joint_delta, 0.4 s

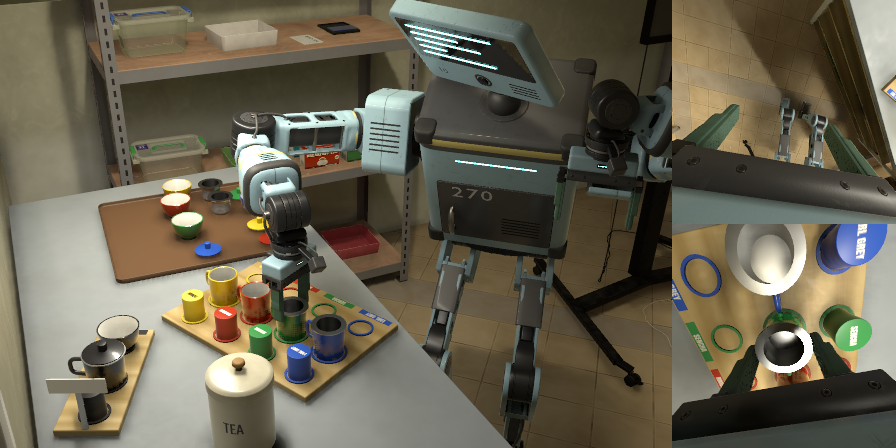R joints -48 125 76 98 94 -83 -31, 536 -327 843, 0 0 -100, 96 -29 0, 66. L joints 149 48 -82 118 -60 105 -104, 391 203 1058, 0 0 -100, 0 -100 0, 110. Torso joints 324. Base. Camera 1640 151 1654, -84 -29 -46, -33 94 0

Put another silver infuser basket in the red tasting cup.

R499500499500499501500511 B500500500
